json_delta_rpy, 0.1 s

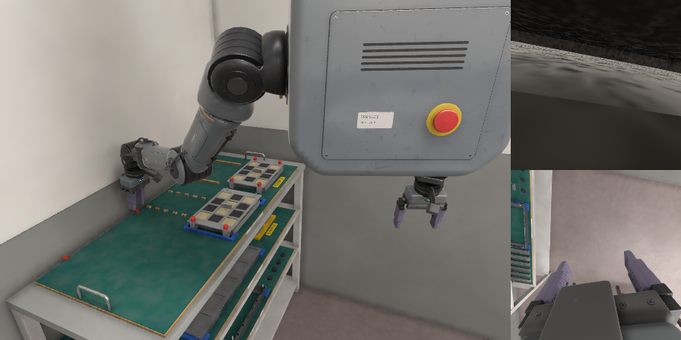R 283 -219 101, 20 0 -98, 1 -100 0, 94. L 459 693 53, 6 16 -98, 94 -35 0, 32. Base. Camera -570 177 656, 91 7 -41, 6 -100 -3

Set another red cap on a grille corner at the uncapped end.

{"left": {"position": {"x": 0.2, "y": 0.2, "z": -1.8}}}
